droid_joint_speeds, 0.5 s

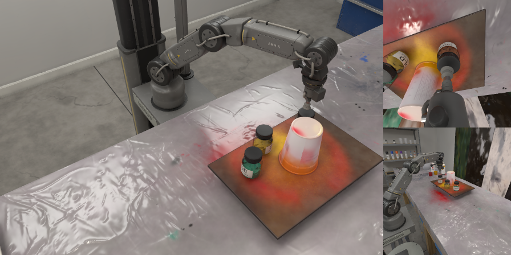R joints -24 41 -7 47 5 93 19, 611 212 1072, 0 0 -100, 0 100 0, 40. Torso joints 401. Base. Camera 1139 -510 1812, -62 35 -70, 53 85 -4

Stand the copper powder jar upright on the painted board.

[-0.04, -0.44, -0.01, 0.34, -0.04, 0.10, 0.01, 0.00, 0.000, 0.000, 0.000, 0.000]
